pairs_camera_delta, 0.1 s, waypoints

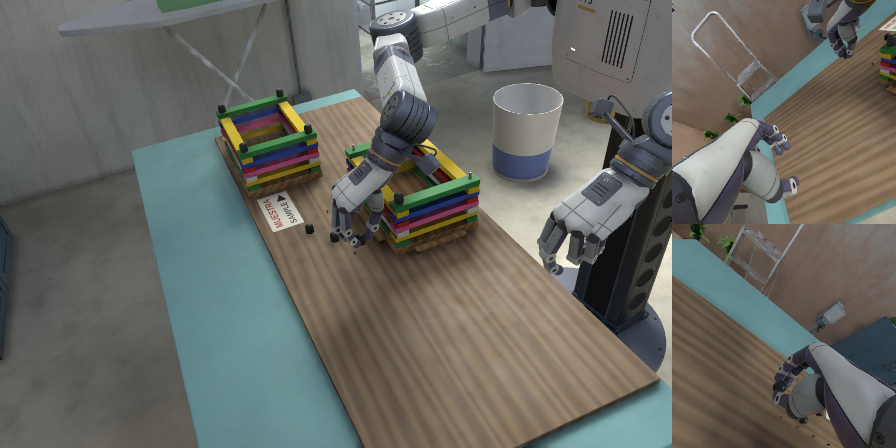R 44 21 991, 9 78 62, -92 30 -24, 10, tips 15 34 124, 23 59 125, 6 59 125, -9 40 58, -21 40 53. L 331 46 798, 10 77 63, 93 -30 22, 40, tips 15 -19 124, 24 -74 125, 6 -74 126, -10 -40 66, -21 -39 59. Base. Camera 756, -10 -77 -63

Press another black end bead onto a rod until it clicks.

R: position x=+52 y=-68 z=-10 rotation rx=+0.4 ry=-0.1 rz=-0.4 grip=-10 thumb thumb_x=+0 thumb_y=+2 thumb_z=+0 index index_x=+0 index_y=-1 index_z=+0 middle middle_x=+0 middle_y=-2 middle_z=-1 ring ring_x=-1 ring_y=+2 ring_z=+1 little little_x=+1 little_y=-1 little_z=+1 | L: position x=+0 y=+0 z=+1 rotation rx=-0.1 ry=-0.5 rz=-0.5 grip=+1 thumb thumb_x=+0 thumb_y=-1 thumb_z=+0 index index_x=+0 index_y=+0 index_z=+0 middle middle_x=+0 middle_y=-1 middle_z=+0 ring ring_x=+0 ring_y=+0 ring_z=+0 little little_x=+0 little_y=+0 little_z=+0 | base forward=+0 left=+0 turn_left=+0.0
